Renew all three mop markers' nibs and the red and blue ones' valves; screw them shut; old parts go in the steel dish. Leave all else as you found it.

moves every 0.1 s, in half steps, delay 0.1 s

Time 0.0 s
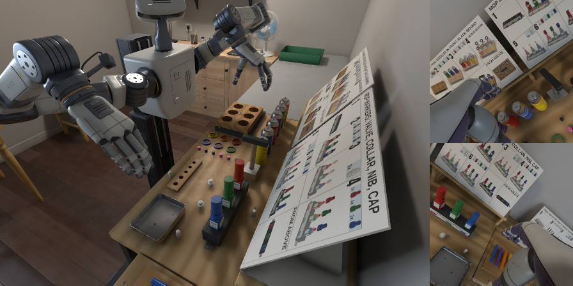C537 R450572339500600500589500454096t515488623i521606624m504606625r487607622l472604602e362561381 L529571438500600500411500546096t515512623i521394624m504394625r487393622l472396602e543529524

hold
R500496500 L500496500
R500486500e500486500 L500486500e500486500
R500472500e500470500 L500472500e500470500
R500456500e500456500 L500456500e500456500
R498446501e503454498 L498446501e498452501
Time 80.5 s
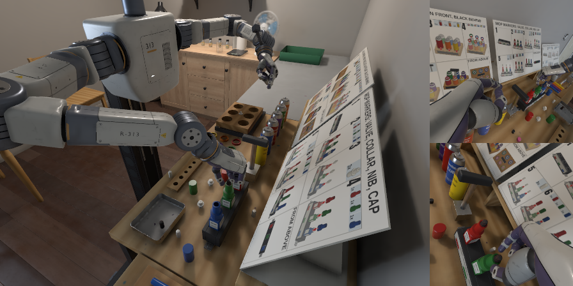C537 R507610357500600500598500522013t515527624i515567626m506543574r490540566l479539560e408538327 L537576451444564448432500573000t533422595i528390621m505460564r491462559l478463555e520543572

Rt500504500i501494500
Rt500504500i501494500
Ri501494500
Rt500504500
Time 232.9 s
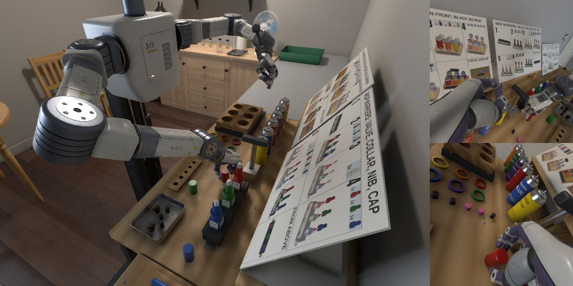C537 R506637393500600500576500565034t515522624i524571625m506571625r490540566l479539560e433549331 L537576451444564448432500574000t533422595i528390621m505460564r491462559l478463555e520542572

Rt500503500i500496500m500496500
Rt500503500i500496500m500496500
Ri500496500m500496500
R498494501500496500500t500498500i500498500m500496500
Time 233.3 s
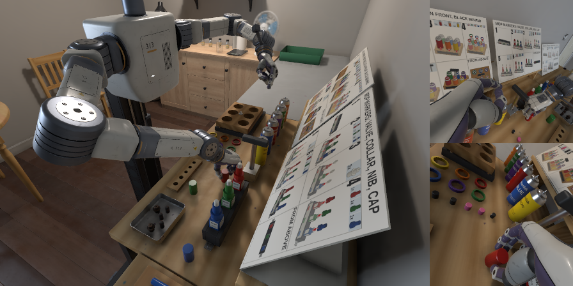C537 R506638393500600500576500565024t515527624i524566625m506566625r490540566l479539560e433549331 L537576451444564448432500574000t533422595i528390621m505460564r491462559l478463555e520542572

R496476505500490500500t500501500m501500500
R495458503500482500500t501509498i499497499m500498499r500500498l500500498
R499446498500466500500t501517496i499494498m500496498r500500497e492474496
R504444492500454500500t501517495i499493497m499494497r500500497l500500497
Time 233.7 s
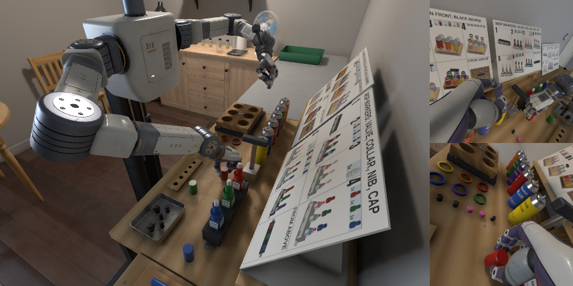C537 R505632393500600500571500571022t515527624i524565625m506564625r490540565l479539559e432545330 L537576451444564448432500574000t533422595i528390621m505460564r491462559l478463555e520542572

R508442487500444500500t501516496i499491498m500492497r500500497
R511438480500430500500r500500497l501501498
R514428475501414502500r500500497l501501498
R519422472501402502500r500500497l501501498e554494518
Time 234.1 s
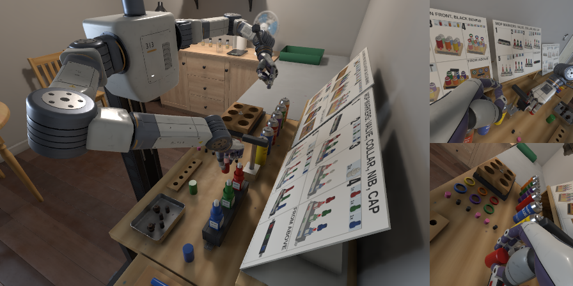C537 R507621390500600499537500593020t515529624i524564625m507564625r490540561l479540556e434546331 L537576451444564448432500573000t533422595i528390621m505460564r491462559l478463555e520542572

R522420468500394500500l500500498e579484530
R524422461500392500500r500501497l500500498e590474538
R526424457498394501500
R530432455498406501500t502516495l500501498
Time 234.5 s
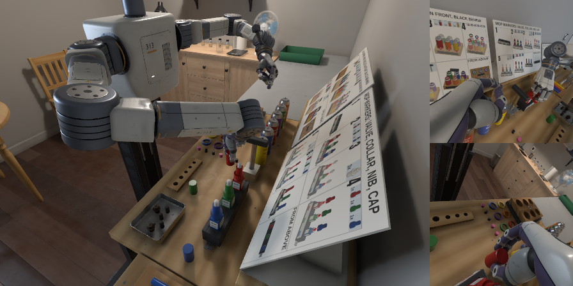C537 R510607384501600500477500597020t515528624i524564625m507564625r490540558l479540553e445543335 L537576451444564448432500573000t533422595i528390621m505460564r491462559l478463555e520542572

R528446456497422502500
R521472464497442502500r499501499
R513502476497462502500e538494527
R506514488498478501500
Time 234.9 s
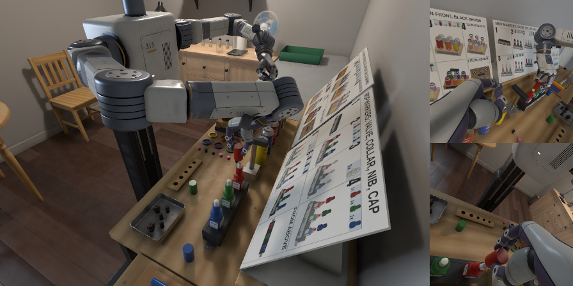C537 R515596377501600501430500572020t515529624i524564626m507564625r490541557l478541551e458539343 L537576451444564448432500574000t533422595i528390621m505460564r491462559l478463555e520542572

R503508493r500502499
hold
hold
hold
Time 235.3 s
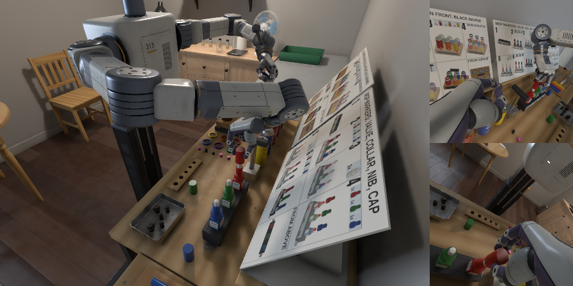C537 R516598375500600501424500565020t515529624i524564626m507564625r490543556l478541551e460539344 L537576451444564448432500574000t533422595i528390621m505460564r491462559l478463555e520542572

R503502500495500503500
R504506502492500506500
R503512505492496506500
R502518503497488502500
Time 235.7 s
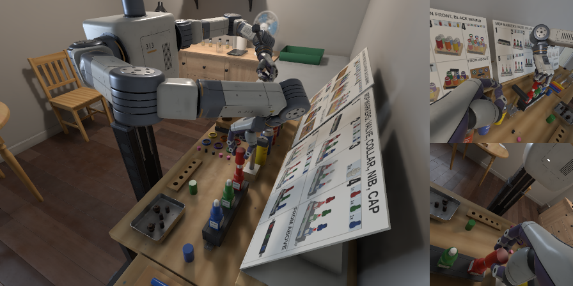C537 R516599375498600497424500565020t515529624i524564626m507564625r490543556l478541551e462539346 L537576451444564448432500573000t533422595i528390621m505460564r491462559l478463555e520542572

R500526500500478500500
R499530498500470500500
R498530501500466500500
R500530503500466500500
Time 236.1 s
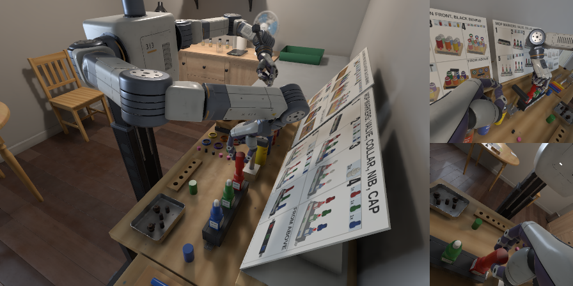C537 R516604375498600496415500552020t515529624i524564626m507564625r490543556l478541551e464541348 L537576451444564448432500574000t533422595i528390621m505460564r491462559l478463555e520542572

R500532503500466500500e515504514
R500538500498466501500
R502528499498470501500
R502512499500476500500
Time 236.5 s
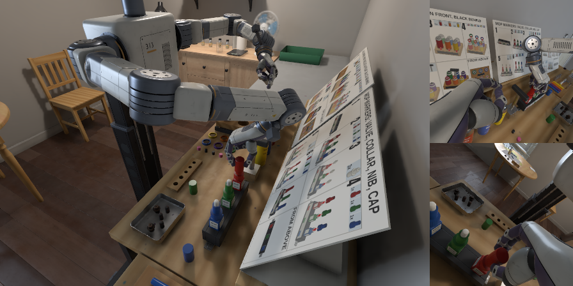C537 R516609375498600495405500531020t516528624i524564626m507563625r490543556l478541551e467543351 L537576451444564448432500573000t533422595i528390621m505460564r491462559l478463555e520542572

R498504501500486500500
hold
hold
hold
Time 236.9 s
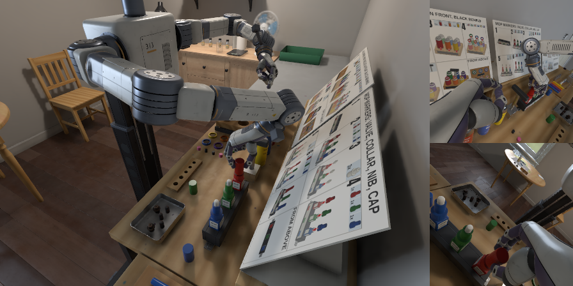C537 R516610375499600495403500523020t516528624i524564626m507563625r490543556l478541551e469543352 L537576452444564448432500574000t533422595i528390621m505460564r491462559l478463555e520542572

hold
hold
hold
R500498500500526500500
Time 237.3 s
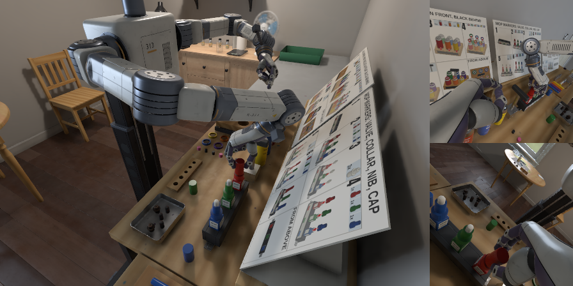C537 R516610375499600495403500523020t516528624i524564626m507563625r490543556l478541551e469543352 L537576451444564448432500574000t533422595i528390621m505460564r491462559l478463555e520542572

R500498500500558500500
R500500497500590500500e462512466
R500500497502608499500
R499500498502620499500e428506443
